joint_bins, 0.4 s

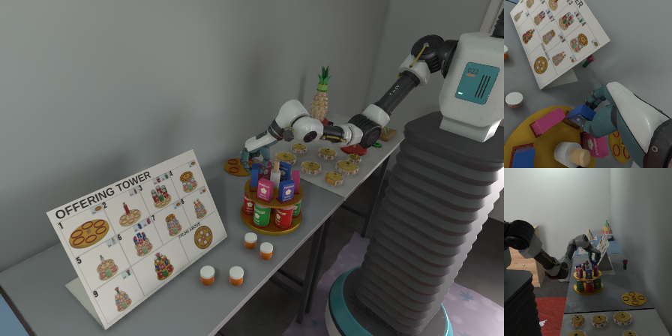R joints 34 10 75 -15 -79 37, 595 -383 184, 0 -1 -100, 74 -67 1, 17, tips 15 30 124, 23 62 125, 6 62 125, -10 42 56, -22 42 51. Torso joints 446. Base. Camera 1208 293 721, -57 -65 -50, -77 64 6

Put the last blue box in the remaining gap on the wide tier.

126 127 126 127 131 127 6 128 128 128 128 128 128 128 128 128 128 128 128 128 128 128 128 128 128 128
